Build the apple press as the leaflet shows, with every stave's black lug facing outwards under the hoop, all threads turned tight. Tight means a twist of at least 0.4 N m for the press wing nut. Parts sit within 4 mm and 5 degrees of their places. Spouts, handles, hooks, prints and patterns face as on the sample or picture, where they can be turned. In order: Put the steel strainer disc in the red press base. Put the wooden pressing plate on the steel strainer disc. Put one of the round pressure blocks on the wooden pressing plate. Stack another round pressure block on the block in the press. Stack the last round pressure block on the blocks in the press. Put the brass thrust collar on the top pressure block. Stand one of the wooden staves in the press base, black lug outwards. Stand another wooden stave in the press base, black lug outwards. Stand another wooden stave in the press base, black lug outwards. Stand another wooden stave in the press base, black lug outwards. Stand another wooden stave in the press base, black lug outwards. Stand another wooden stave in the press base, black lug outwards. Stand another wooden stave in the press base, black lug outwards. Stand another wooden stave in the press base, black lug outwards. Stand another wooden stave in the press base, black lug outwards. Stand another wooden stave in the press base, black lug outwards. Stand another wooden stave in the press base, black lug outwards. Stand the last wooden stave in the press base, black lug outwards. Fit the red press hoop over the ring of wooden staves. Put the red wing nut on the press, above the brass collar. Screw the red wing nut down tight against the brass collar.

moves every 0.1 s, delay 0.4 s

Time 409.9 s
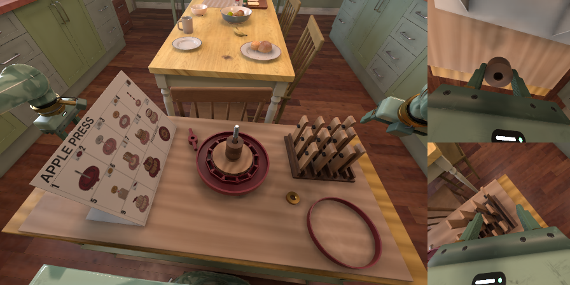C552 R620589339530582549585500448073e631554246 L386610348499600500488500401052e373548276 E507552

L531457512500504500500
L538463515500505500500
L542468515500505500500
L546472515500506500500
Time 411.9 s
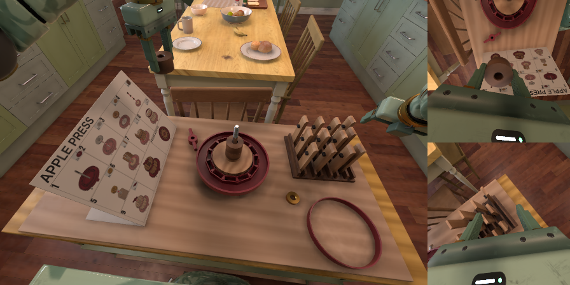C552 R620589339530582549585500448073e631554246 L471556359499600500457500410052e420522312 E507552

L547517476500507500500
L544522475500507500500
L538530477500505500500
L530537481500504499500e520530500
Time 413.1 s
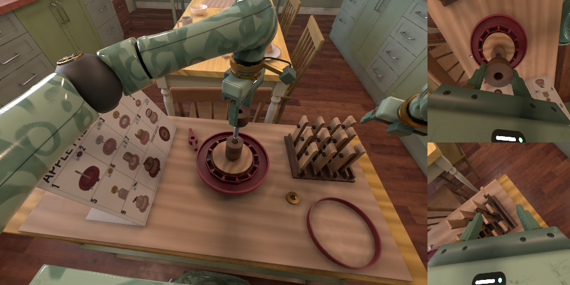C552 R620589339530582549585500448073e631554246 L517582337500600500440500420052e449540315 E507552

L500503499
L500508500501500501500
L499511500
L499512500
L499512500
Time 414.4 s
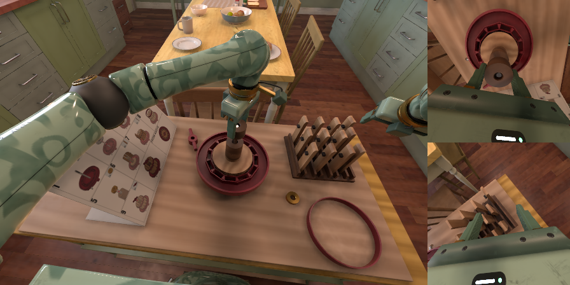C552 R620589339530582549585500448073e631554246 L517598337499600500440500420052e449551313 E507552

L500501500
hold
hold
L500501500500500500520
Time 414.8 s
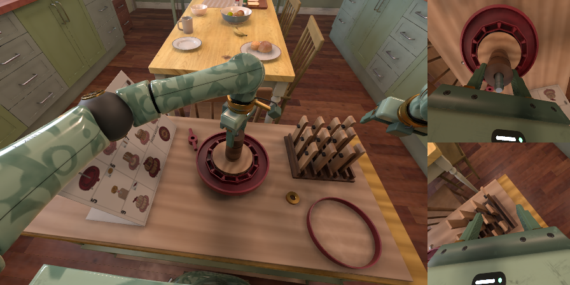C552 R620589339530582549585500448073e631554246 L517605338500600501440500420052e449555312 E507552

hold
hold
L500499499
R498496499 L500495499
R497491498499499501500 L500489499
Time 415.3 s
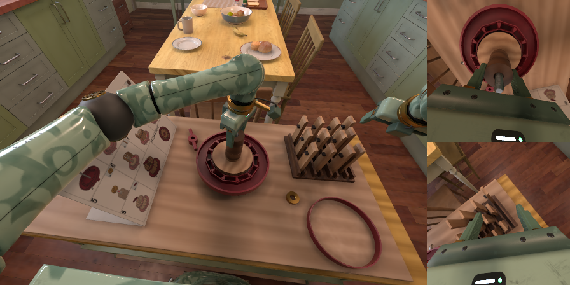C552 R620590339530582549585500448073e631554246 L517605338499600500440500420072e449555312 E507552

R491489495497497502500 L499481500
R483491489494493503500 L498472500500499500500
R474499484492490504500 L494469503499495499500
R467507481490487505500 L487473507498490498500
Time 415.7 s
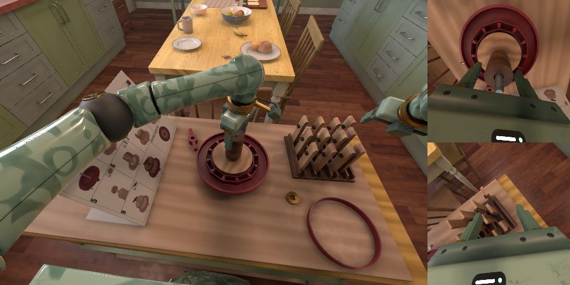C552 R619589339530582549585500448073e631554246 L517604338500600500440500420072e449554312 E507552

R462514478489486505496 L482478510498485497500
R458520475488486504500 L479482511498482496500e478493503
R457525472487486504500 L479484511498481495500
R457529473487486503500 L480487511498481495500
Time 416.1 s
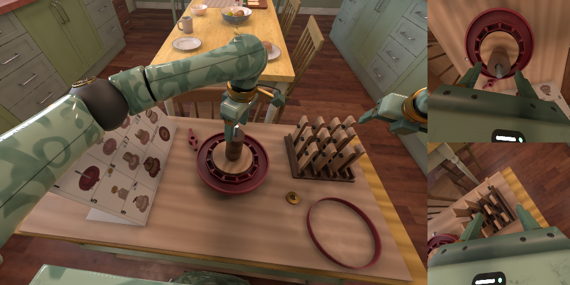C552 R612586335522586545590500456073e631552246 L516595338500600500442500418072e448548314 E507552

R458532474488486503500 L480487511498481496500
R461534474489487502500 L479489511499482496500
R463536475488487501500 L478489511499482496500
R464539476488487501500 L476488511500481495500
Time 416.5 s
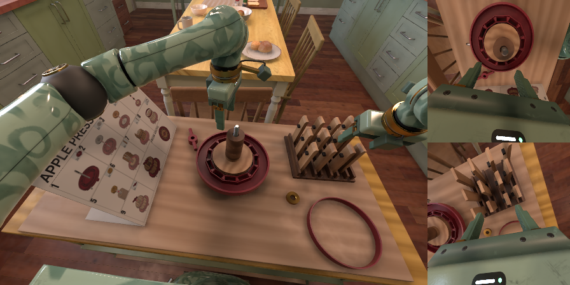C552 R596594324509594533597500475069e631554247 L508586343506600498464500407072e439543315 E507552

R468541479489487500500 L474488511500481495500
R473543481490488500500 L473488511500481495500
R480541485492491500500 L473488511500481496500
R487536490495495500500 L472489511501481496500
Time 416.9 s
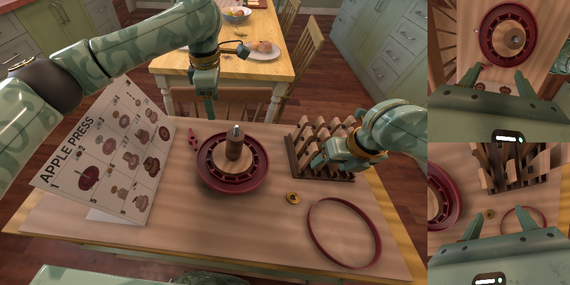C552 R579609314501599517600500495069e627561252 L499581348513599499491500400072e429541315 E507552

R494525495498498499500 L471489510501482496500
R498513498 L470489509502482496500
R500504500 L469489509502481496500
L469490509502481496500
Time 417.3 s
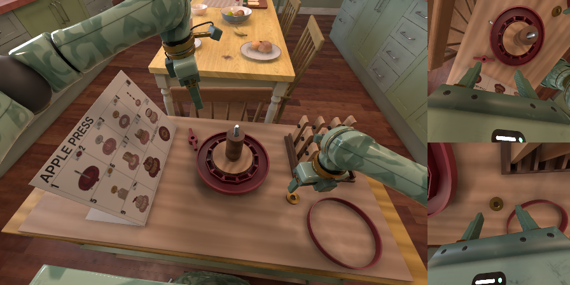C552 R567629305500600501599500513069e619572255 L486576354520598505524500403072e415538311 E507552

L468490508502481496500
L467490508503482496500
R500500499 L467491507503482496500
L467492506503482497500
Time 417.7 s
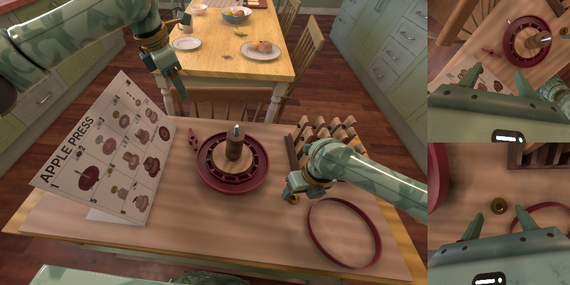C552 R566634305500600500599500514069e618574255 L473571358523596513550500413072e403536307 E507552

L467492505503481497500
L468492504503481498500
L467493503504481498500
L467494503504481498500
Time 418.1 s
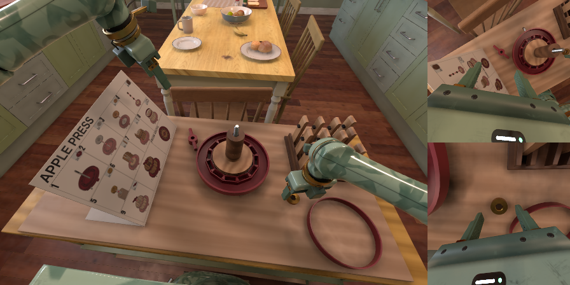C552 R566634305500600500599500514069e618574255 L459568362524594524571500430072e393535300 E507552

L467494502504481498500
L468494501504481498500
L470495500504481499500
L471496500504481499500
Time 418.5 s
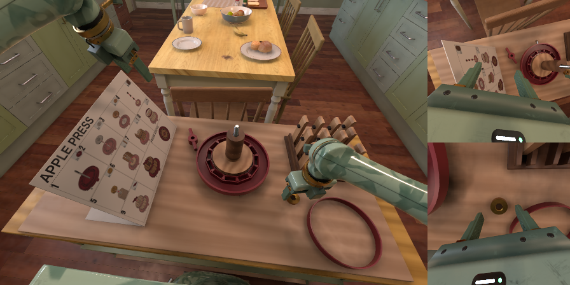C552 R566634305500600500599500514069e618574255 L445565364519592535588500453072e385534294 E507552

L471497500505482500500
L472498499505482500500
L473498498504481500500
L473499498504481500500
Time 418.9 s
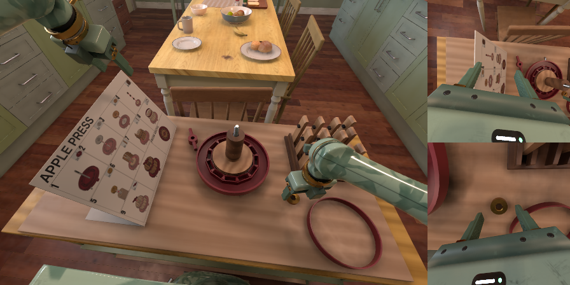C552 R566634305500600500599500514069e618574255 L432562364510589545598500479072e379533287 E507552

L472501498504482501500
L473504497504483501500
L478507497503487501500
L486509497502491501500
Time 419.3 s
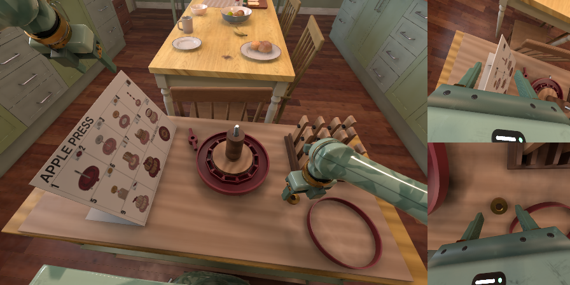C552 R566634305500600500599500514069e618574255 L420562364496585552600500507072e375533282 E507552

L493508498
hold
L500500499500500500500
hold
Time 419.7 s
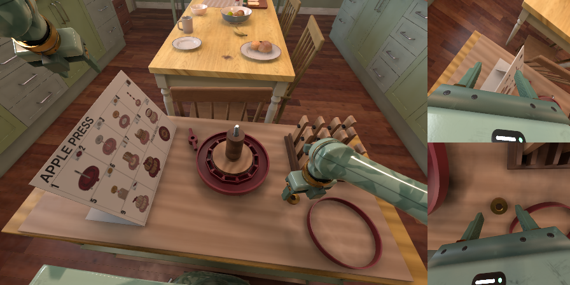C552 R566634305500600500599500514069e618574255 L410563363485583554596500527072e373534279 E507552

L500500500
R500501500
R500504501
R500510501
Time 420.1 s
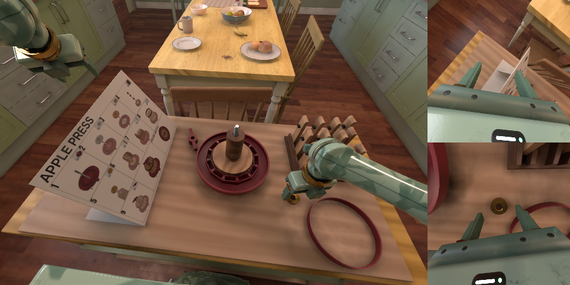C552 R566634305500600500599500514069e618574255 L409565363482582554595500531072e372534278 E507552

R501515501
R501516501
R501512502 L500499499
R500507501
hold
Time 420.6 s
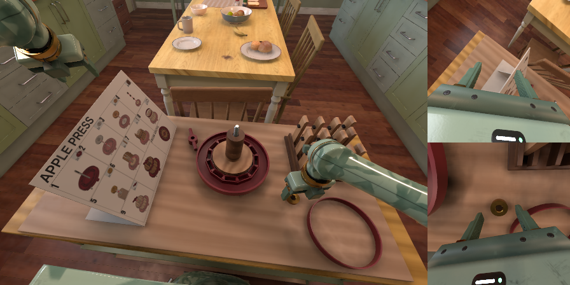C552 R566637305500600500599500514069e617576255 L408566363482582554595500531072e373534278 E507552

hold
R500499500501500500460
R500499500500500500460
R500500499500500500460
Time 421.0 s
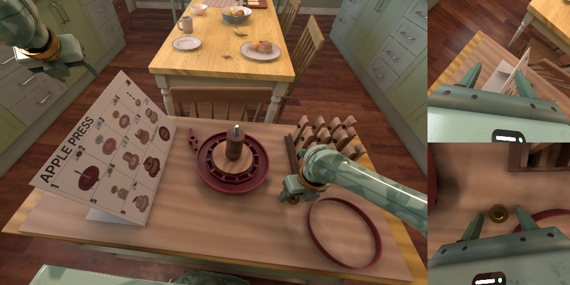C552 R566642306500600500599500514069e616578255 L409565363482582554595500531072e372534278 E507552

R500500499500500500490
R500499499500500500490
R500493500500500500490
R499485501
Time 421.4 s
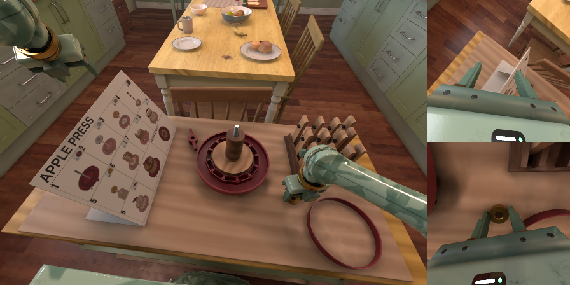C552 R566642306500600500599500514040e616578255 L408565363482582554595500531072e372534278 E507552

R496472503500499500500
R491461505500498500500
R485454509500497500500
R479453513499496500500
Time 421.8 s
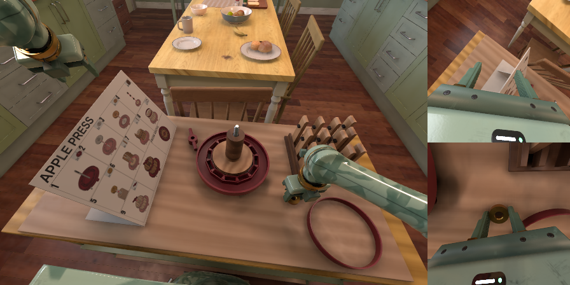C552 R566640306500600500599500514040e616576255 L408565363482582554595500531072e372534278 E507552

R474453517499496500500e484483534
R471455519500496500500
R468457520500495500500
R467460520500495500500
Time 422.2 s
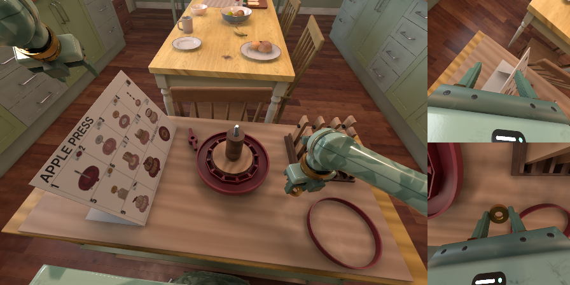C552 R561624309500600501599499517040e615569264 L408565363482582554595500531072e372534278 E507552

R466462521500495501500
R465462522500495501500
R464464522500495500500
R463467523500495500500e462479525
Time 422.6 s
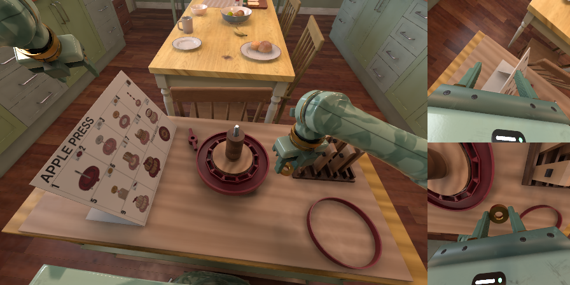C552 R549605317501600500597499524040e606560279 L408566363482582554595500531072e372534278 E507552

R461471524501495500500
R461476524501494501500
R468489520501495501500
R476500515501496500500
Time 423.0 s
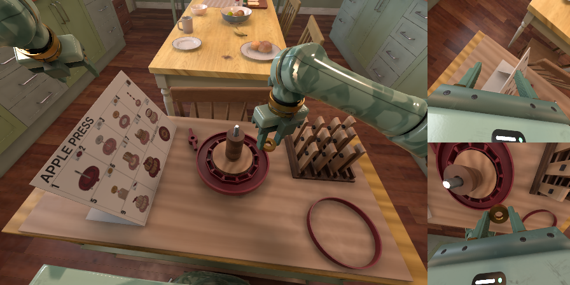C552 R534590327501600499595500531040e591549292 L409566363482582554595500531072e373534278 E507552

R488505507
R496505502
R500504500500500501500
hold
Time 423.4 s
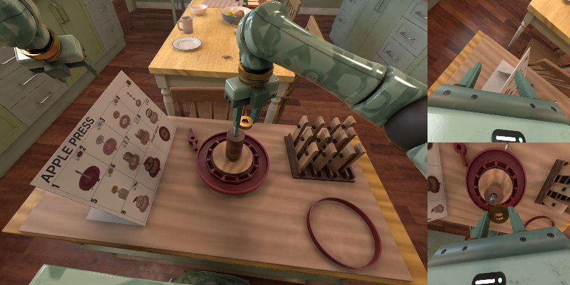C552 R519583337500600499593500538040e576545298 L409566363482582554595500531072e373534278 E507552

hold
hold
R501502501
R502506502
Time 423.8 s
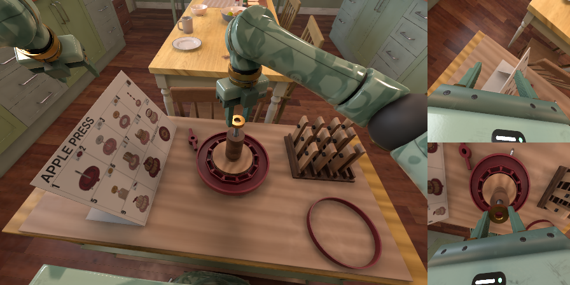C552 R517585338500600500592500539040e574546298 L409566363482582554595500531072e372534278 E507552

R501509502
R501510501e498512498
R500511500
R500513499
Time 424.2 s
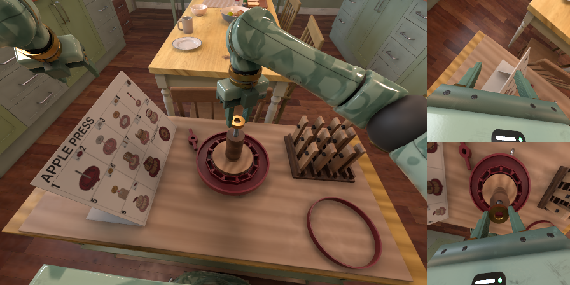C552 R517586339500600500592500539040e574547298 L409566363482582554595500531072e373534278 E507552

R500515500
R500517500
R500515500
R500510500
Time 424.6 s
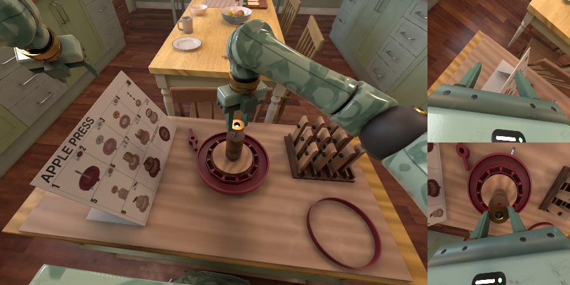C552 R517591339500600500592500539040e574552297 L408566363482582554595500531072e373535279 E507552

R500504500
hold
hold
R500502500499500500519
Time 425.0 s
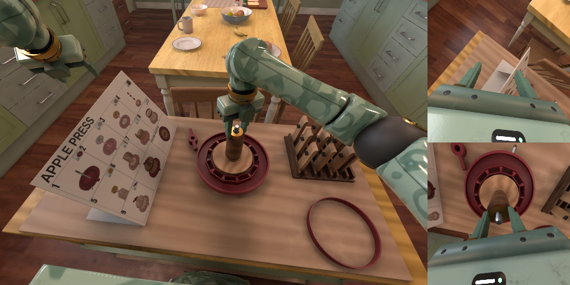C552 R517598339500600500592500539040e573556296 L408566363482582554595500531072e373535278 E507552

hold
hold
hold
R501498499
R501492499
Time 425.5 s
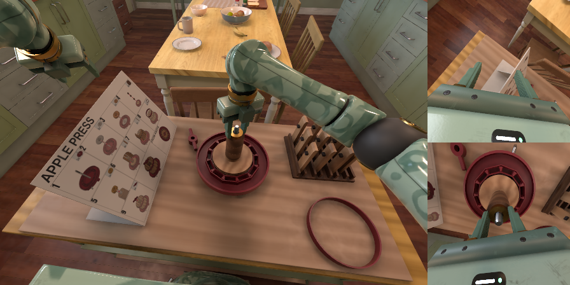C552 R517598339500600500592500539048e573556296 L409566363482582554595500531072e373535279 E507552

R500485500
R501475500
R505469499500501500500
R520473497500505500500
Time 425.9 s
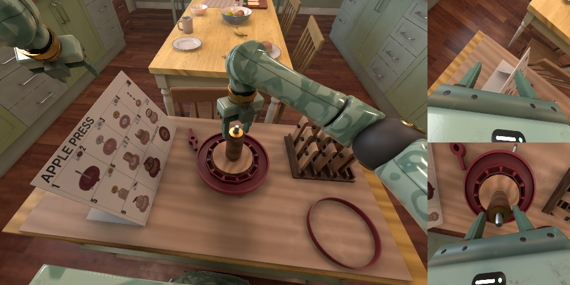C552 R517598339500600499592501539059e573556296 L409566363482582554595500531072e373535278 E507552

R536482496500509500481e532489494
R549492496500511500500e541497488
R554501495500512500500e544502483
R556507495500512500500e544505479
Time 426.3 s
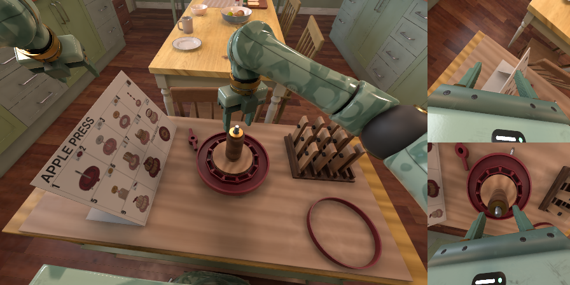C552 R519587339500600499593500538059e578547297 L409566363482582554595500531072e373534278 E507552

R555510495500511500500e540507477
R556514495499511500500e537510475
R555516495499511499500e533511474
R552518495500511499500e528511474
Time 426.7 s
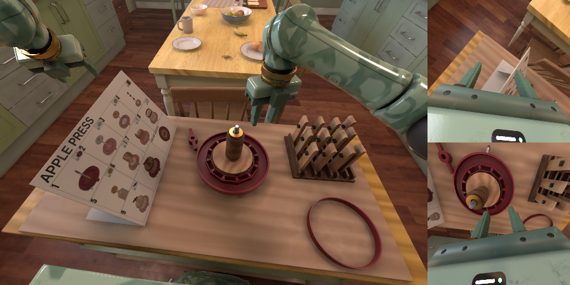C552 R539585337499600500598500522040e595547291 L408566363482582554595500531072e372534278 E507552

R549520495500511499500e525511474
R540520496500510500500e518511478
R530519497500508500500
R516513498
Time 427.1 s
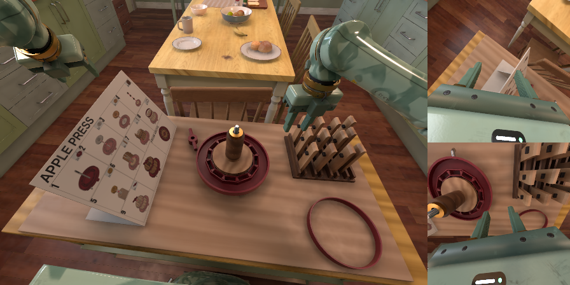C552 R560590335499600500600501508040e607550282 L408566363482582554595500531072e372534278 E507552

R506507499
hold
hold
R499500499
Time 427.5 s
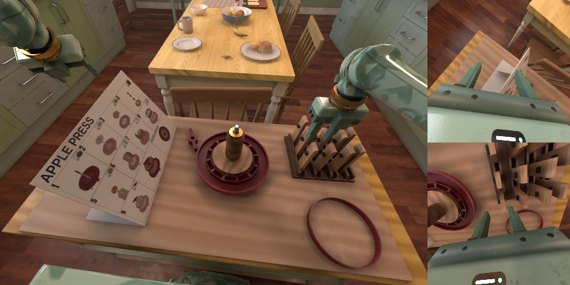C552 R578599333499600500600501493040e615556272 L408566363482582554595500531072e372534278 E507552

hold
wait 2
R500505499
R500512499
R500521499500500499500
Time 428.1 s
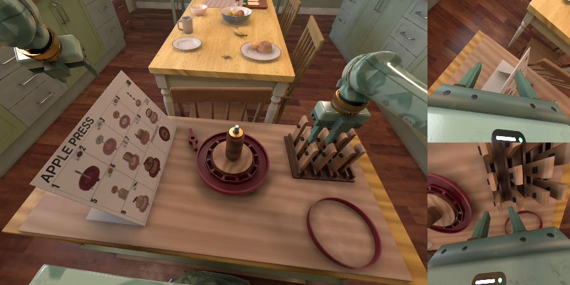C552 R579600333500600500600500493040e615556272 L409566363482582554595500531072e373534278 E507552

R500526499
R500523499
R500515499501500500500
R500508499
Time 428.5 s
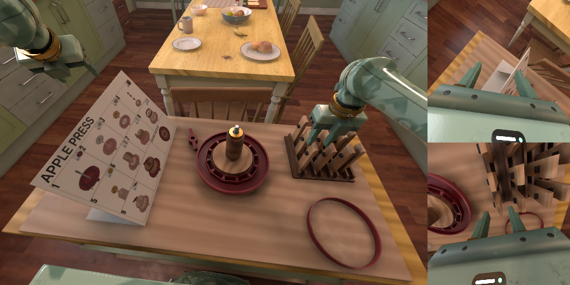C552 R579605333500600500600500493040e615559271 L409566363482582554595500531072e373534278 E507552

hold
hold
R500499500500500500460
hold
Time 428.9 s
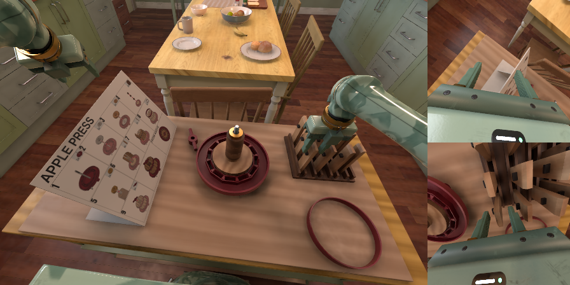C552 R579613333501600500600499493040e614563270 L409566363482582554595500531072e372534278 E507552

hold
hold
R500498500
R500493500
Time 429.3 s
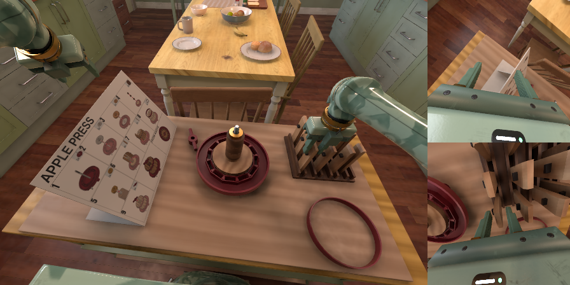C552 R579613333501600500600499493010e614563270 L408566363482582554595500531072e373534278 E507552

R500486499
R500473499
R499462499
R496452499500498500500
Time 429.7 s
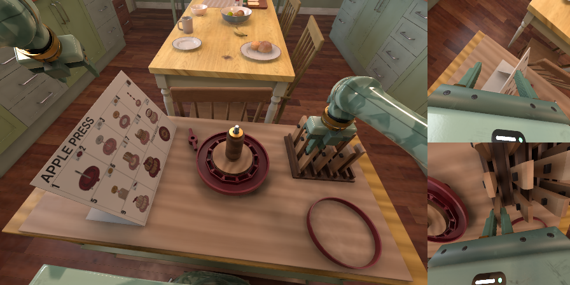C552 R579613333501600500600499493010e614563270 L408566363482582554595500531072e372534278 E507552

R490448498500496500500e500472511
R482450497499493500500e496472514
R474453496499489500500e491472517
R467457495500486500500
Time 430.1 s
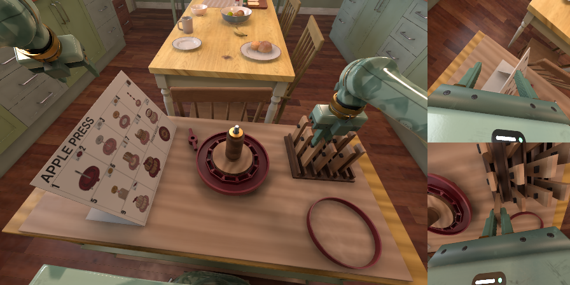C552 R578597333501600501600499494010e616554272 L408566363482582554595500531072e372534278 E507552

R462462494500484500500
R457468493500484500500
R454473493500484500500
R452478493499484501500
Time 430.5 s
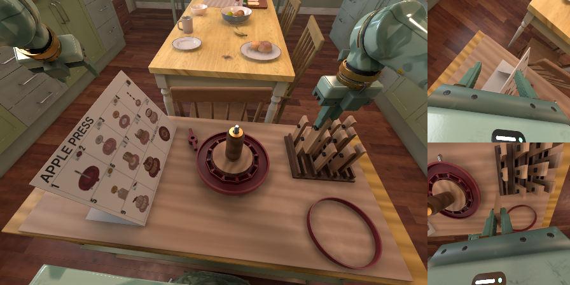C552 R570579332501600501600499506010e614545277 L408566363482582554595500531072e372534278 E507552

R449482492499483501500
R448488491500483501500
R447493491501483500500
R448500492500482500500
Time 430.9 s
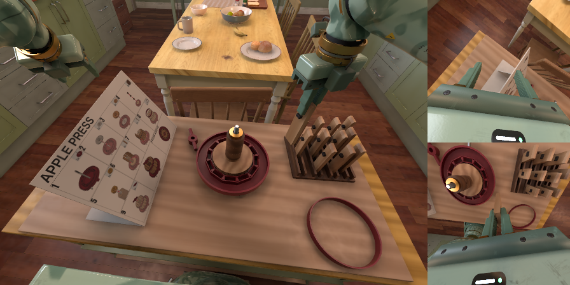C552 R549565329501600500595499532010e603532287 L409566363482582554595500531072e373534278 E507552

R449507492500482501500
R453516492500482501500
R458524493500483501500e465527510
R466535495500485501500e470538506
